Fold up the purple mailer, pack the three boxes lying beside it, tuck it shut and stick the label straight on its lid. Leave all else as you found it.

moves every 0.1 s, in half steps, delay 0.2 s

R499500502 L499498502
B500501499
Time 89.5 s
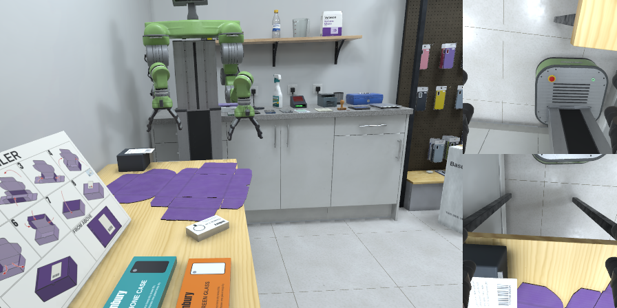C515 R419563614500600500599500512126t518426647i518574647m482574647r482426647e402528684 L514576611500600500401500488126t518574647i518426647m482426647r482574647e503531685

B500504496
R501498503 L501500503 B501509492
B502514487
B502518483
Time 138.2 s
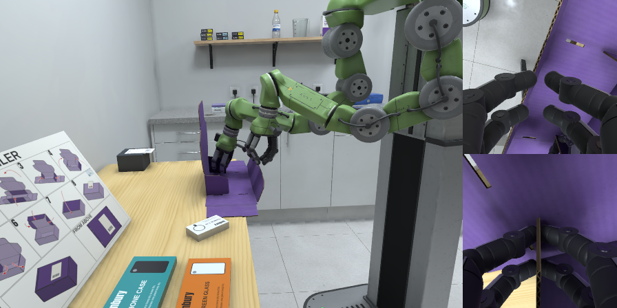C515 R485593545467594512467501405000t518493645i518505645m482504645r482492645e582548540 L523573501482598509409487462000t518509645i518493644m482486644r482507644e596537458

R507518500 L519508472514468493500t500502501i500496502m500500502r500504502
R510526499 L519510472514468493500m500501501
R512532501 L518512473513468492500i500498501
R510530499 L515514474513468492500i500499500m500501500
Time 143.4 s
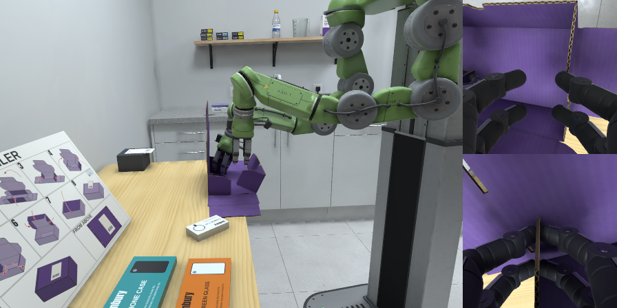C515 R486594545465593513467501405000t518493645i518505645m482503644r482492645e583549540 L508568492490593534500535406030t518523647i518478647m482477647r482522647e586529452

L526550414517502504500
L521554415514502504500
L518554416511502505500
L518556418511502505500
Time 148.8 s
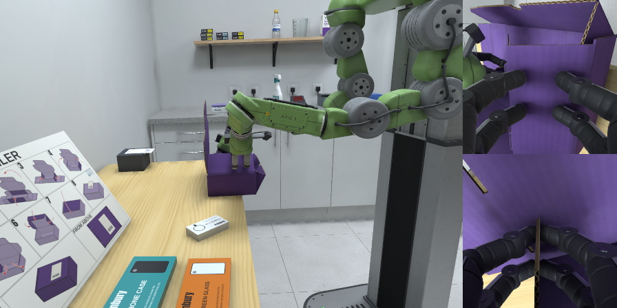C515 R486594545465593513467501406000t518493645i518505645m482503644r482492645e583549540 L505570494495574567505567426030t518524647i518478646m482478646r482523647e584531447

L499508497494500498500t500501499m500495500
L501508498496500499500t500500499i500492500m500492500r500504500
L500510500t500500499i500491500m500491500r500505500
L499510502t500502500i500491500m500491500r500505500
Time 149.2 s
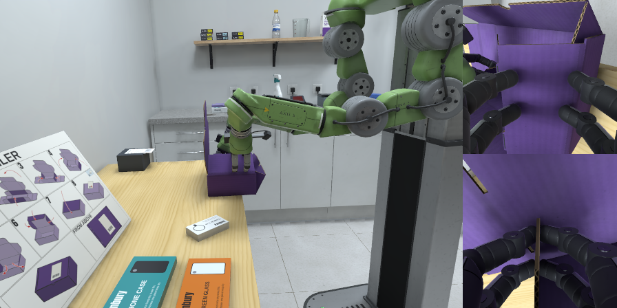C515 R486594545465593513467501406000t518493645i518505645m482503644r482492645e583549540 L505571493496578563505563423045t519532647i518471646m482472646r482528646e583530447

L499510502500500500500i500492500m500492500r500504500
L501510503t500504500i500491500m500491500r500505500
L501510503i500493501m500492500
L501512503501500498500t500505500i500492501m500490500r500505500
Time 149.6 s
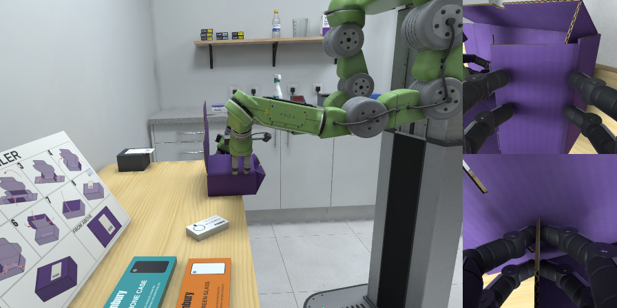C515 R486594545465593513467501406000t518493645i518505645m482503644r482492645e583549540 L505573493496578563505563422055t519534647i518463646m482465646r482533646e584531447

L498512503503500499500r500504500
L498516506509500501500t500505500i500492500m500498500r500505500
L498518506516500501500m500502500r500504500
L499514504512498501500t500502500i500495500
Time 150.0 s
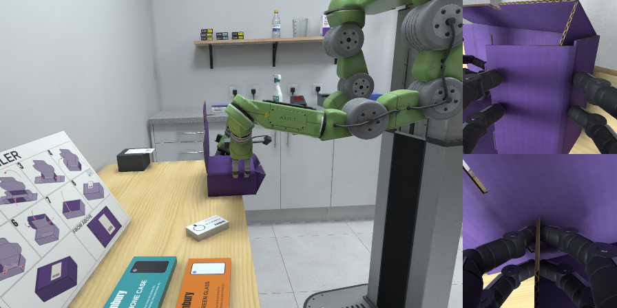C515 R486594545465593513467501406000t518493645i518505645m482503644r482492645e583549540 L505575493496576565505565424066t519539647i518457646m482455646r482538646e584532446

L499506504504498501500i500500501m500504500
Lt500498500m500503501r500498500
Lt500493499i500511500m500510500r500489499
L501504503498498499500t500495500i500508500m500507500r500492500
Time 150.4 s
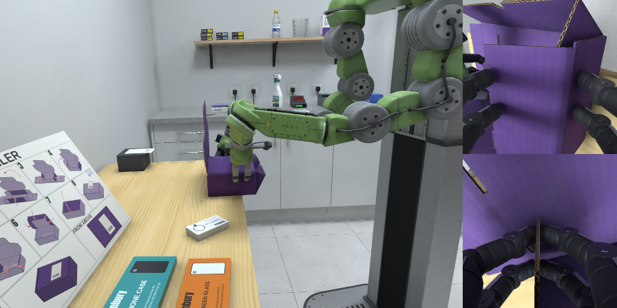C515 R486594545465593513467501406000t518493645i518505645m482503644r482492645e583549540 L505577494495571570505570429074t519542646i518452646m482455646r482541646e585534446

L504504501498486499500t500499500i500501500m500502500r500498500
L511504502496472499500i500497500m500498500r500501500
L516504501496464499500t500502500i500496500m500496500r500503500
L517504499496462499500t500499500i500499500m500499500r500501500
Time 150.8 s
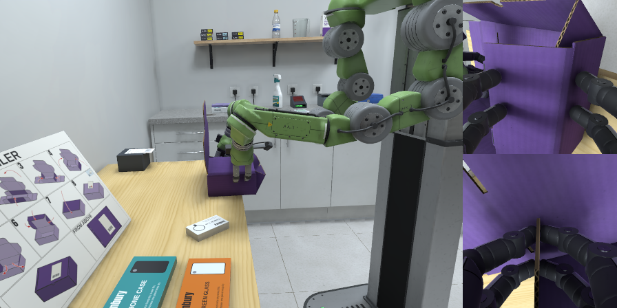C515 R486594545465593513467501406000t518493645i518505645m482503644r482492645e583549540 L505577493492571570508570429067t518540646i518457647m482460646r482538646e587535446

L516504498494462498500t500500501i500498500m500499500r500501500
L514502500492464497500t500502500i500497500m500497500r500503500
L516502501493466496500t500510500i500491500m500492500r500509500
L516504501493466496500t500506500i500496501m500498500r500505500
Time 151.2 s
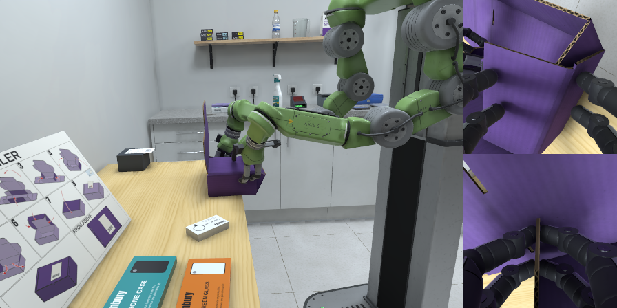C515 R486594545465593513467501406000t518493645i518505645m482503644r482492645e583549540 L509577492473574561530567432072t518541647i518453646m482457646r482540646e603538446

L516504501493466496500t500508500i500491500m500495500r500508500
L517502504493464496500t500503500i500494500
L517502504492464494500t500506500i500491500m500493500r500508500
L517502504493466493500t500502500i500495500m500497500r500503500
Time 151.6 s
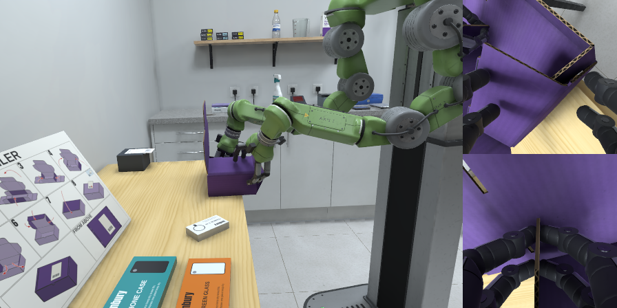C515 R486594545465593513467501406000t518493645i518505645m482503644r482492645e583549540 L512578491461578550548563439089t518550647i518444647m482452646r482547646e612538445

L516500506494470494500t500505500i500492500m500494500r500506500
L514500507494472494500t500502500i500496500m500497500r500503500
L511502509497474498500i500498500m500498500r500502500
L504504512501476503500t500497500i500501500m500503500r500497500
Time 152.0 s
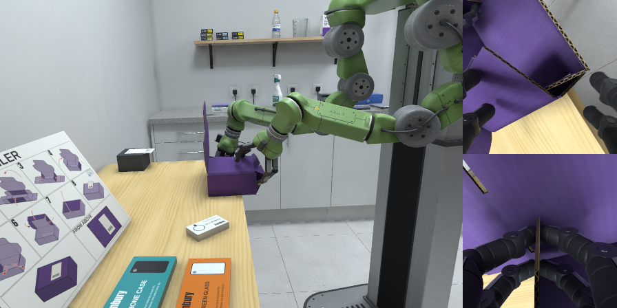C515 R486594545465593513467501406000t518493645i518505645m482503644r482492645e583549540 L516578492454581536565558450103t518555647i518436647m482446646r482554647e617537445

L501504513502480504500i500509500r500497500
L499504512502486504500t500496500i500512500m500505500r500495500
L494504508502492504500t500498500i500513500
L493506507502500504500t500497500i500514501m500505500r500495500
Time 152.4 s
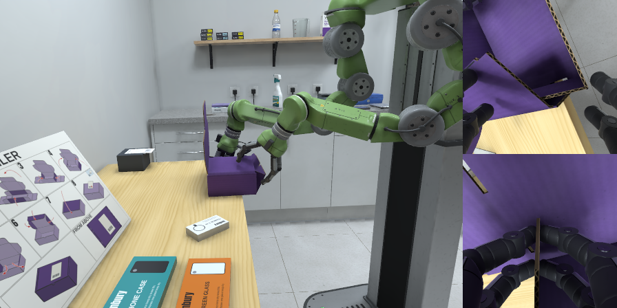C515 R486594545465593513467501405000t518493645i518505645m482503644r482492645e583549540 L517578494447580528571560462099t518553647i518438646m482447646r482552647e619537444

L491506503501508506500t500500499i500512501m500504500r500496500
L489506502503516507500t500504500i500509501m500505500r500495500
L487506501503520507500t500496500i500511501m500510500r500490500
L486504500503522507500
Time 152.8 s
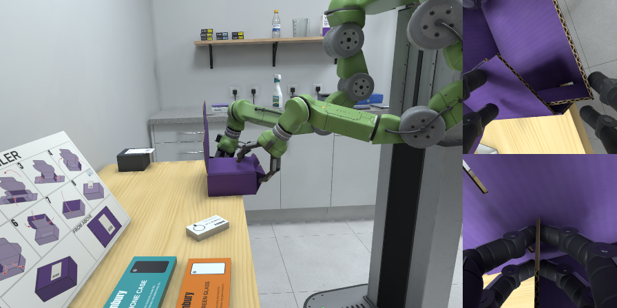C515 R486594545465593513467501405000t518493645i518505645m482503644r482492645e583549540 L515578495444577531568563463089t518551646i518446646m482452646r482547646e619538444

L486506500504526505500
L484506502504528505500
L485508504497526498500
L487510508489524491500t500493500i500510499m500507499r500494499
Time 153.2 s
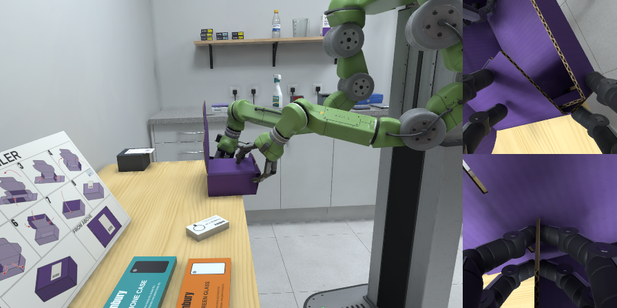C515 R486594545465593513467501406000t518493645i518505645m482503644r482492645e583549540 L513579495447574543558568455080t518548647i518452647m482461646r482539647e618540444

L489510509481520482500r500493499
L492514509474514478500r500492499
L492516509473510475500t500493500i500509500m500507500r500491500
L493518507472506474500
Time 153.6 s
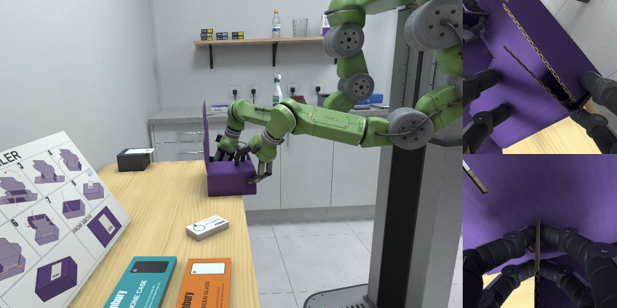C515 R486594545465593513467501406000t518493645i518505645m482503644r482492645e583549540 L511581496461581543555558440067t519543647i518459646m482465646r482536646e607537448

L493520507471504476500r500494500
L496522507471502476500m500505500
L496524507472498474500
L495524504472492474500
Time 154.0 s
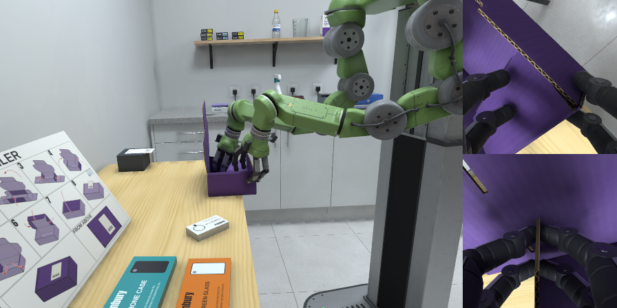C515 R486594545465593513467501406000t518493645i518505645m482503644r482492645e583549540 L511584497477594526561535428056t519538647i518466646m482468646r482531646e594532454

L496522502473488475500m500504500
L496520502475486476500i500501500m500505500
L497514501482486481500t500492499i500509499m500512499r500490499
L499510497487486487500t500497500i500500501m500496501r500505501
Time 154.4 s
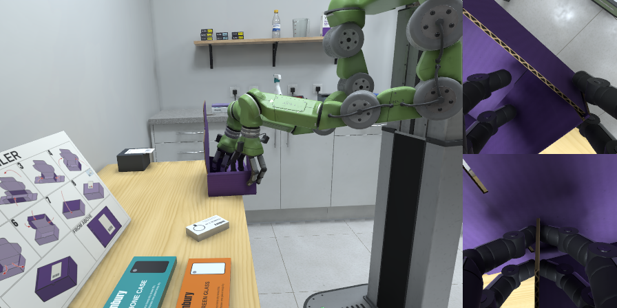C515 R486594545465593513467501405000t518493645i518505645m482503644r482492645e583549540 L511588497494600506569508428054t519537647i518466646m482470646r482529646e582525462

L503506495494490494500i500498500m500493501r500507501
L505504496m500491501r500510501
L503502495502502501500t500503500i500495500m500491500
L503502492502508501500i500497500r500502500
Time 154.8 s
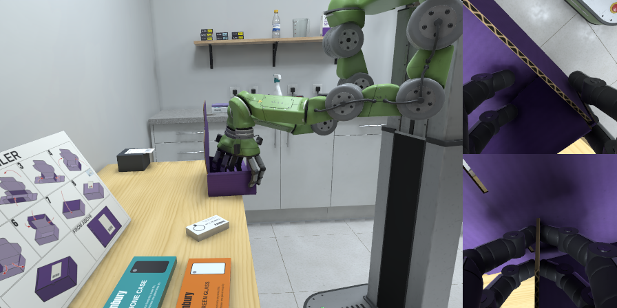C515 R486594545465593513467501405000t518493645i518505645m482503644r482492645e583549540 L511590496502600498575497434050t519533646i518468647m482467647r482533647e579523464

L501502488502518501500t500504500i500496500m500494500r500502500
L497502486503528502500t500501500i500499500m500498500r500500499
L494504487503534502500r500499500
L492502490503534502500t500497500i500503500m500498500r500497500
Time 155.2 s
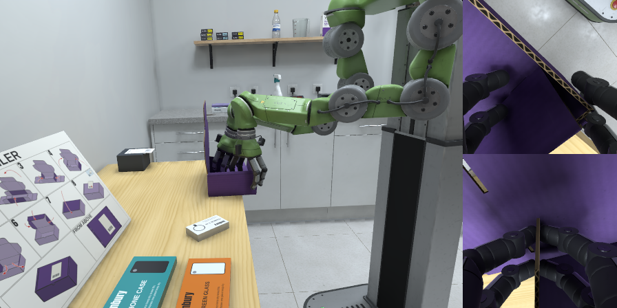C515 R486594545465593513467501405000t518493645i518505645m482503644r482492645e583549540 L512590494501600499568499427057t519537646i518464646m482459647r482537647e581525462

L492502494503528502500t500496500i500506500m500506500r500494500
L492504497503520502500t500486498i500520496m500522497r500480496
L493504500503518502500t500476493i500534488m500538490r500466488
L493504500502518501500t500475491i500535485m500540486r500465485
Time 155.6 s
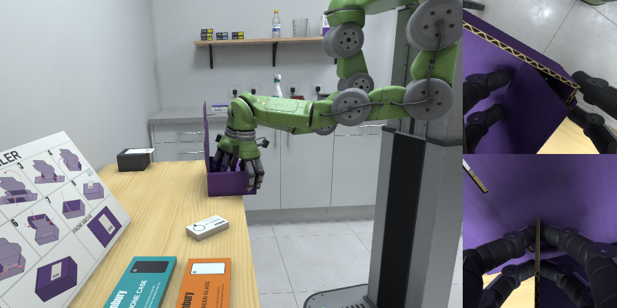C515 R486594545465593513467501405000t518493645i518505645m482503644r482492645e583549540 L510590493499600502549502413050t519534646i518467646m482460647r482533646e581527461

L493502500503520502500t500482494i500519492m500530490r500481492
L491500499505520503500t500491497i500499502m500511497r500500501
L492500502504518501500t499498499i500492504m500501500r500505503
L491502503503518499500t499495498i500498502m500505499r500500501
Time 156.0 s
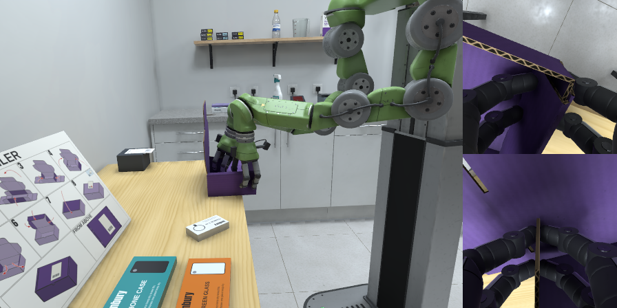C515 R486594545465593513467501405000t518493645i518505645m482503644r482492645e583549540 L509591492498600505536505407016t519522644i518490640m482478644r482510640e581528460

L491502503502520501500t499483493i500516492m500521492r500482491
L492502502503520502500t500477490i500528483m500530486r500471482
L491502503504522501500m500527487r500471482
L490498508504524501500t500472488i500532480m500532483r500464477
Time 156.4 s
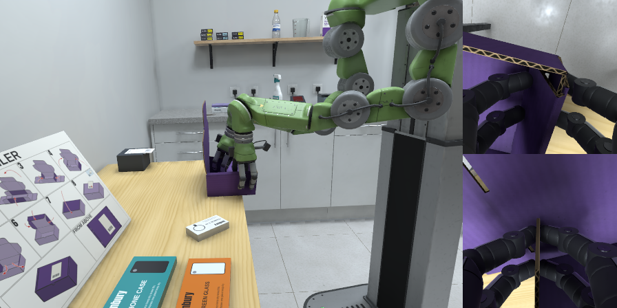C515 R486594545465593513467501406000t518493645i518505645m482503644r482492645e583549540 L508592492499600506521507402013t518519642i518489641m482483643r482512641e580528459

L492498509503518502500t500475489i500532480
L494498508502510501500i500533479m500528485r500464477
L494500508500506500500i500533477r500464476
L496500507t499479489i500534476
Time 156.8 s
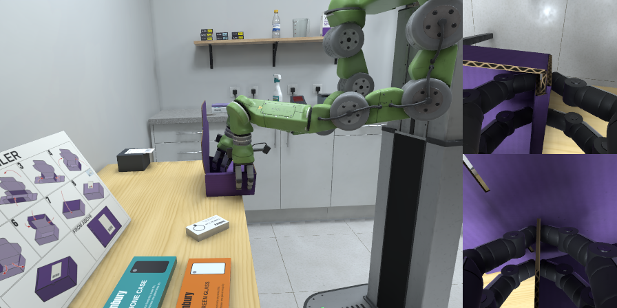C515 R486594545465593513467501406000t518493645i518505645m482503644r482491645e583549540 L507592491500600508508508401005t519512642i518491641m482489642r482510640e579529459

L496500507499502502500
L496498507
L496496509
L496494509
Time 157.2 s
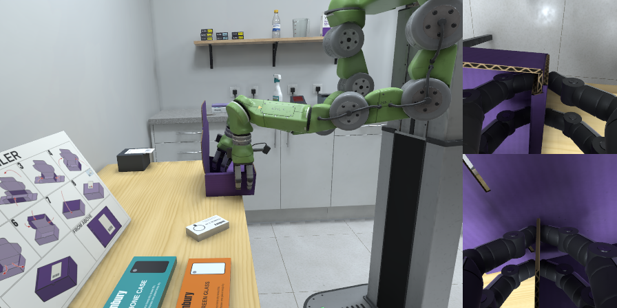C515 R486594545465593513467501406000t518493645i518505645m482503644r482492645e583549540 L507592491500600507507507400004t519511642i518491642m482489643r482509640e579528459

hold
Lt499480490i500535475r500464475
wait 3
R510524499t500517491i500475486m500477486r500526486 Lt500485493i500528482m500519490r500472483
R510516499t500499500i500499500m500499500r500501500 Lt500491497i500521488m500511495r500479489
R510512499i500501500m500501500r500500501 Lt499495499i500517492m500506498r500483492
R507510500t500499500i500501500m500501500r500499500 Lt499496499i500514493m500503499r500485493
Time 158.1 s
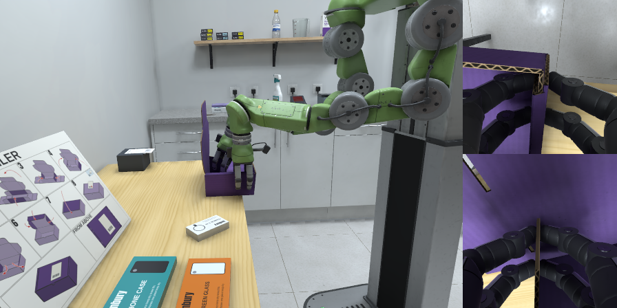C515 R486594545465593513467501406000t518492645i518505645m482503644r482491645e583549540 L507592491500600506507506400005t519511643i518491642m482488643r482509640e579528459

R507506500t500499499i500502500m500502500 Lt499497499i500512494m500501499r500487494
R507500497t500498500i500502500m500503500r500500499 Lt500498500i500511495m500499500r500488495
R507466497499500490500t501493500i500511501m500511501r500495499 Lt500499500i500512494m500499500r500489495
R509428494500500486500t501492501i500513501m500511501r500494500 Lt500499500i500511495r500488495
